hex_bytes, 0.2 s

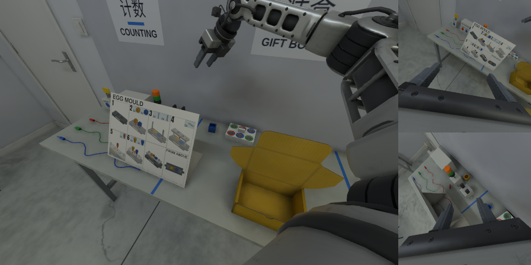R 17 171 588, -46 80 39, 77 13 63, 54. L -411 118 -26, -1 58 82, 100 -2 2, 110. Base. Head -28 42. Camera 554, 0 67 74, 100 0 0

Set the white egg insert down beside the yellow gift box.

7399D78EA6BB804954816800800800800800800000800800800800800
